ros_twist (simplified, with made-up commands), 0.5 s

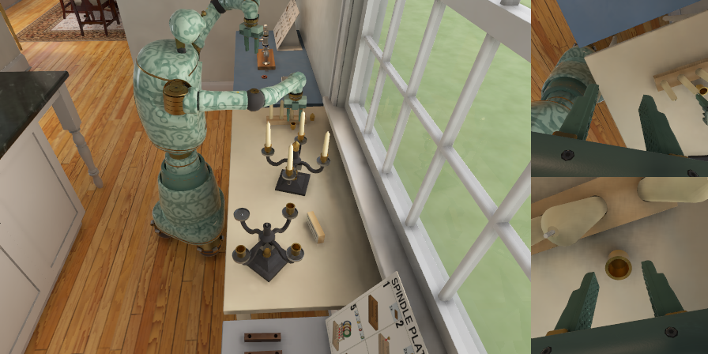R 608 -11 66, 0 0 -100, 99 -12 0, 47. L 409 216 337, 0 0 -100, 82 -58 0, 44. Base. Camera 346 -1482 1023, 6 73 -68, 100 -8 0

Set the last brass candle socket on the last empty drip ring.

right_twist: {linear: {x: -0.002, y: 0.004, z: -0.065}, angular: {x: 0.00, y: 0.00, z: 0.00}}
right_gripper: {position: 0.047}
left_twist: {linear: {x: 0.000, y: 0.000, z: 0.000}, angular: {x: 0.00, y: 0.00, z: 0.00}}
left_gripper: {position: 0.044}
cmd_vel: {linear: {x: 0.000, y: 0.000}, angular: {z: 0.000}}
